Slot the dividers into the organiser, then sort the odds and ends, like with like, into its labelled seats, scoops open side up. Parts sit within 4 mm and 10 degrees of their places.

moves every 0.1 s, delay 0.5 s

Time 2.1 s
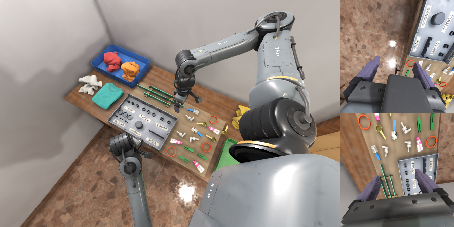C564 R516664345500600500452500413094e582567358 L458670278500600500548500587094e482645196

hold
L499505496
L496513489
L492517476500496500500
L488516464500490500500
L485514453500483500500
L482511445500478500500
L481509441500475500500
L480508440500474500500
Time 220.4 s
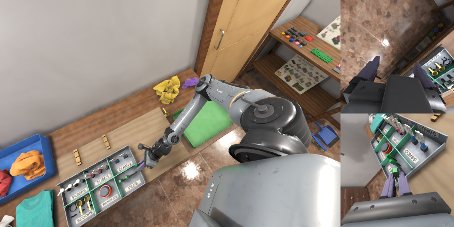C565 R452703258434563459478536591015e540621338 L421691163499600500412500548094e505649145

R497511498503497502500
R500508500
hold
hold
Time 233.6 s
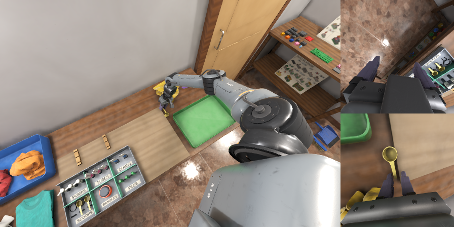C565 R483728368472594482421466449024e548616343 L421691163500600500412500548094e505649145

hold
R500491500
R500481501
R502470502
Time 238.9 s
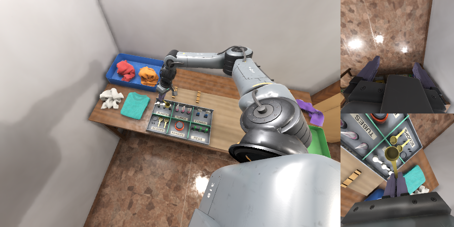C565 R484688358477596485447474419007e567596349 L423690159500600500412500548094e507648141

R485520473508462499500
R485521473508462499500e471509493
R486523475507462498500
R488524478507462498500
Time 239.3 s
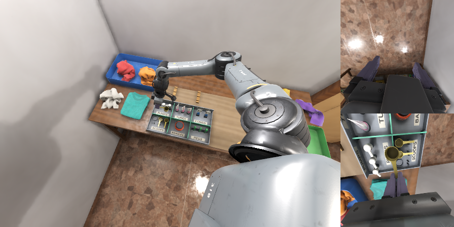C565 R478695346484598489503490401007e558601347 L423690159500600500412500548094e507648141

R492524482506461497500
R495523488505462497500
R496522493504466497500
R498520497503473497500
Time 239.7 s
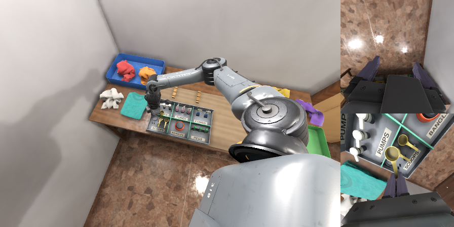C565 R472705334491599494557500418007e545606344 L423690159500600500412500548094e507648141

R500517498501484498500
R500514499501493500500
R501509500
R500503500500500500500
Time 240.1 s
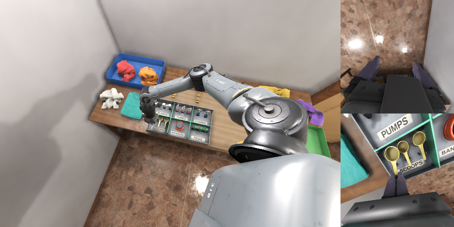C565 R469715329498600498592501462007e534609339 L423690159500600500412500548094e507648141

hold
hold
R501501500500499500500
R501501500501499500500
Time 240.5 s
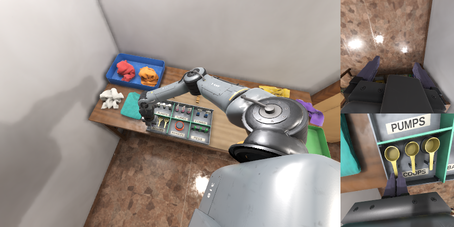C565 R469722328499600500597501477007e531612336 L423690159500600500412500548094e507648141

R501504500
R501507500
R501507500
R500505500
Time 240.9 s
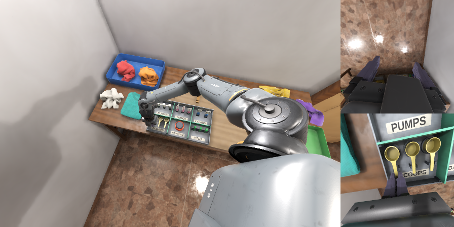C565 R469722328500600500597500477007e530612336 L423690159500600500412500548094e507648141

R499503500
hold
hold
R500500500500500500512
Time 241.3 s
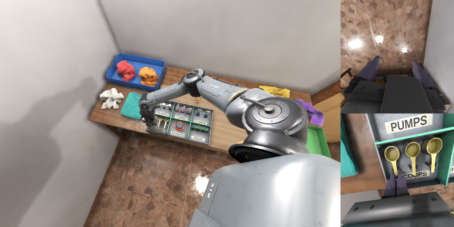C565 R469724328500600500597500478007e530613335 L423690159500600500412500548094e507648141

hold
hold
hold
hold
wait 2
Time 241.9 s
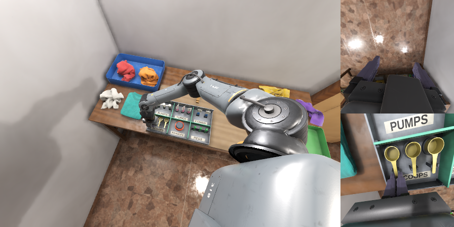C565 R469725328500600501597500477007e530613335 L423690159500600500412500548094e507648141

hold
R500491500
R500481499
R501470498
R504463493e509482515
R507455489
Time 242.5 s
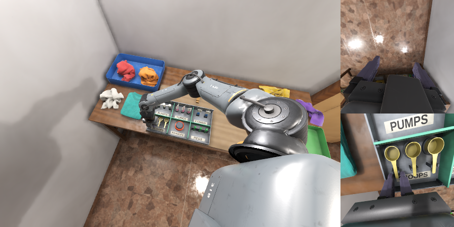C565 R469725328500600501597500477019e530613335 L423690159500600500412500548094e507648141

R508449487
R509447486e509478513
R508447485499500499540e502468514
R508451485499500499540e497460514
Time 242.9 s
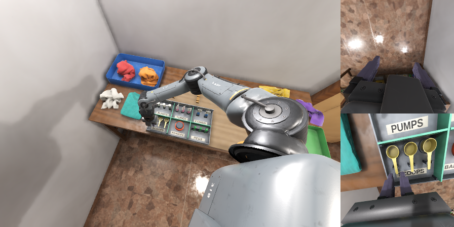C565 R469715327500600501597501477019e533607340 L423690159500600500412500548094e507649141

R508456487500500499540e494460511
R507465489500500499540e496467508
R505475492499500499540e498477505
R503487495499500499540e498488502
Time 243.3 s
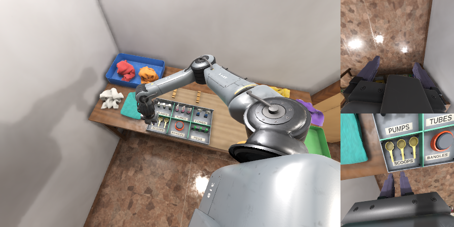C565 R473692321499600501597501477019e537596347 L423690159500600500412500548094e507648141

R501496498500500500535
hold
hold
hold
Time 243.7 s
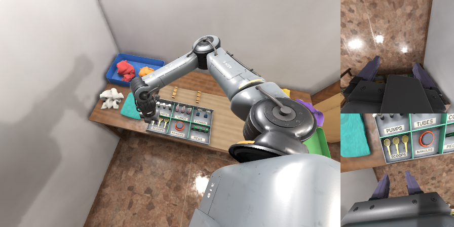C565 R476674316500600501597501477058e536582350 L423690159500600500412500548094e507649141

hold
hold
hold
hold
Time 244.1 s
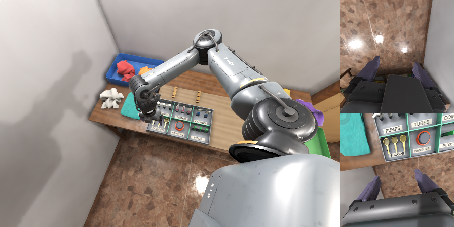C565 R477672315500600501597501477094e536581350 L423690159500600500412500548094e507648141

hold
hold
hold
hold
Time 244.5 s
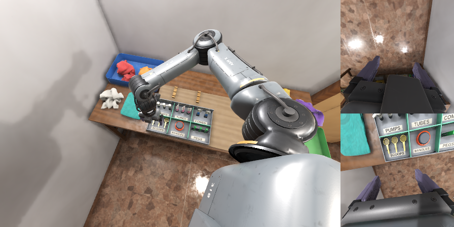C565 R476672315500600501597501478094e536581350 L423690159500600500412500548094e507648141

hold
hold
hold
hold
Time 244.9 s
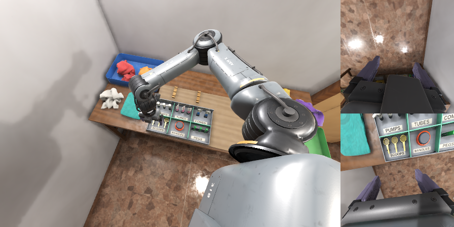C565 R476672315500600501597501478094e536581350 L423690159500600500412500548094e507648141

done
